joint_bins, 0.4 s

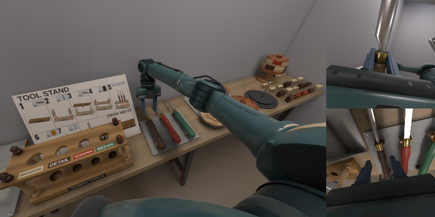R joints 73 14 -65 37 74 -101 20, 580 -181 71, -25 11 -96, -1 -99 -11, 46. L joints 24 39 47 118 124 -76 -18, 336 342 506, 46 -83 32, -87 -48 1, 26. Torso joints 391. Base. Head -25 42. Camera 106 -35 525, 67 -31 -67, -42 -91 0

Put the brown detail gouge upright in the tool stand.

129 125 128 122 127 129 125 106 128 128 128 128 128 128 128 0 128 128 128 128 128 128
